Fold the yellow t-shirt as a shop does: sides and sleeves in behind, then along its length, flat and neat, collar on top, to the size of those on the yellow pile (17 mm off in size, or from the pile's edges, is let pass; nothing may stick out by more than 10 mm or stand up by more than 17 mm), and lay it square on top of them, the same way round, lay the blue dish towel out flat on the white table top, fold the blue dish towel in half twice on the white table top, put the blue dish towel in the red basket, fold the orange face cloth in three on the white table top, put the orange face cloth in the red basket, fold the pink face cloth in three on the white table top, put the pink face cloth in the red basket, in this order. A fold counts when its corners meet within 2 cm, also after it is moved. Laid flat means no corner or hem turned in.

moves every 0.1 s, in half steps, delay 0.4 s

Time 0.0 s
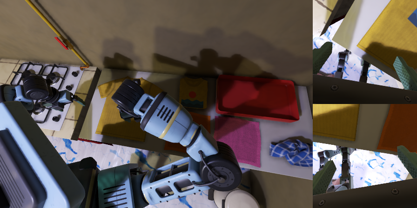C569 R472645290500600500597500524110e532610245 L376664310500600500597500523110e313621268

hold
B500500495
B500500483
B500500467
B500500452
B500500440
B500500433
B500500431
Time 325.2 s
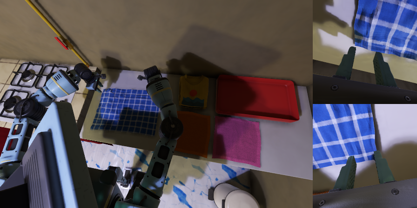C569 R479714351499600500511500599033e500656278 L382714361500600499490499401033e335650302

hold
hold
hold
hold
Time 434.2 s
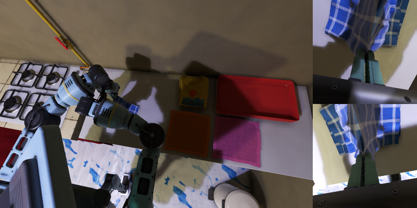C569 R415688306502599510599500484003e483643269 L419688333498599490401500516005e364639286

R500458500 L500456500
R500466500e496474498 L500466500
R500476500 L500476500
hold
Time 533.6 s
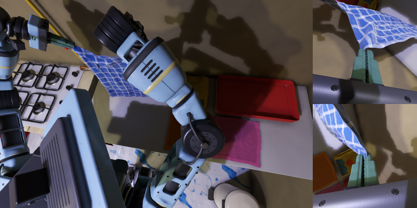C569 R479604340508587549513450586002e520595264 L410602350574567506433574495002e332618305

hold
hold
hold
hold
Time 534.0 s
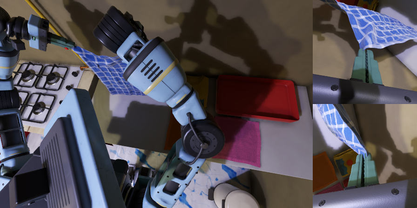C569 R479604340508587549513450586002e520595264 L410602350574567506433574495002e332618305

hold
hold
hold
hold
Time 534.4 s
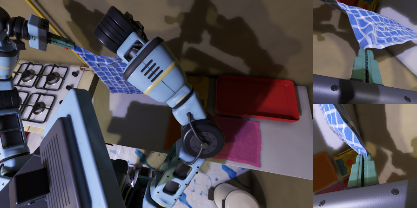C569 R479604340508587549513450586002e520595264 L410602350574567506433574495002e332618305

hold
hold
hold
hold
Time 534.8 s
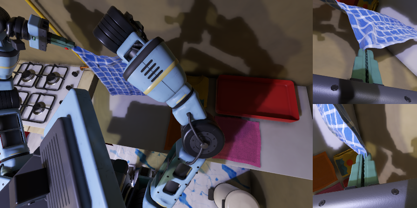C569 R479604340508587549513450586002e520595264 L410602350574567506433574495002e332618305

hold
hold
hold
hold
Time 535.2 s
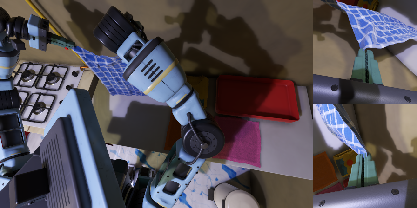C569 R479604340508587549513450586002e520595264 L410602350574567506433574495002e332618305

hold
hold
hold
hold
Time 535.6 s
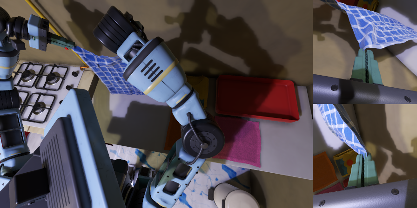C569 R479604340508587549513450586002e520595264 L410602350574567506433574495002e332618305

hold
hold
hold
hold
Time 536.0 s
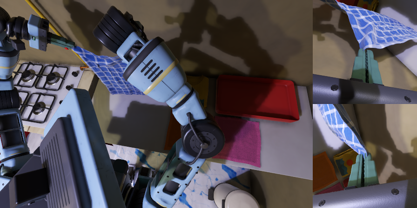C569 R479604340508587549513450586002e520595264 L410602350574567506433574495002e332618305

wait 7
R501508503497500501500 L499508506499502502500
R500518504493500501500 L500518515499506502500
R500528509491500500500 L500528524501510503500
R499534508488500501500 L501534527500510504500
